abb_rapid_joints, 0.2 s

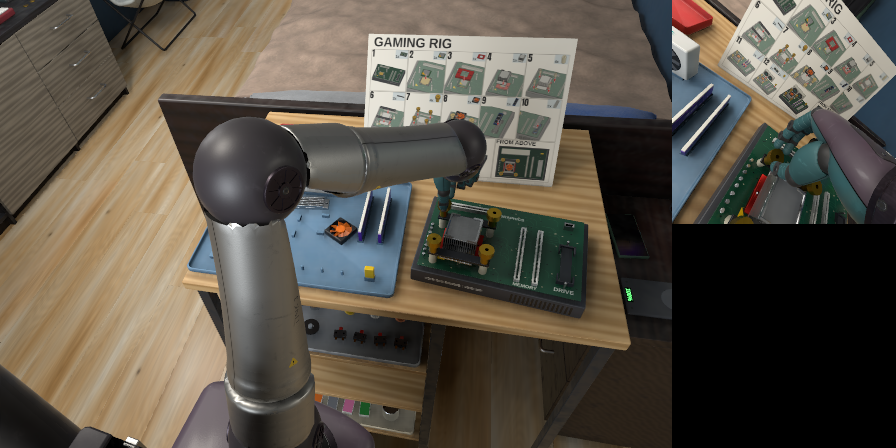R joints -6 18 -31 101 44 36 -55, 556 -115 124, 0 0 -100, 100 7 0, 17, tips 15 29 126, 24 62 126, 6 60 124, -10 40 66, -22 39 60. Torso joints 561. Base. Camera -109 -193 774, 62 28 -73, 33 -94 -8
MoveAbsJ [-5.5,18.3,-30.6,101.2,43.8,35.7,-55.2], vmax, fine, tool0;
g_MoveTo 16.7;
Set_thumb [15.2,29.2,125.5];
Set_index [24.0,61.7,126.2];
Set_middle [6.2,60.0,124.5];
Set_ring [-9.7,39.9,66.0];
Set_little [-21.6,38.9,59.7];
Set_torso [560.8];
Set_base [0.0,0.0,0.0];

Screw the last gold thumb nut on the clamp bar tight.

MoveAbsJ [-28.5,20.3,-50.1,104.6,26.3,26.7,-13.5], vmax, fine, tool0;
g_MoveTo 15.7;
Set_thumb [15.2,32.2,124.5];
Set_index [23.9,60.9,125.9];
Set_middle [6.3,62.1,126.4];
Set_ring [-9.8,40.0,66.7];
Set_little [-21.3,38.9,60.0];
Set_base [-0.1,0.0,0.0];
